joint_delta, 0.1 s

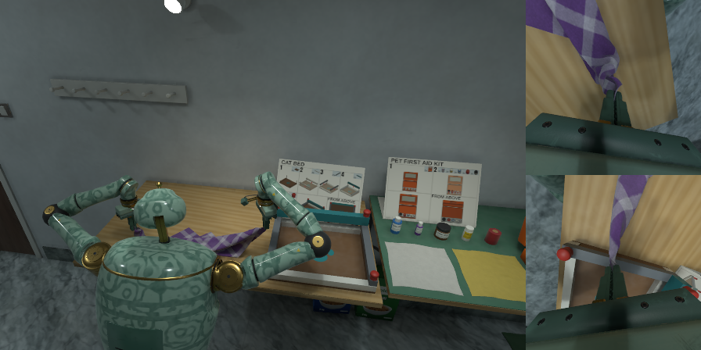R joints 155 68 -94 119 -117 145 -122, 439 -317 976, 4 0 -100, 86 50 3, 2. L joints 135 66 -88 126 -114 134 -111, 435 281 889, -10 2 -100, -81 58 9, 2. Torso joints 93. Base. Camera -599 -469 1834, 85 14 -51, 16 -99 0

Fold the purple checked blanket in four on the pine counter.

R531509490502485528472498 L431436535537530423603498 B500500500
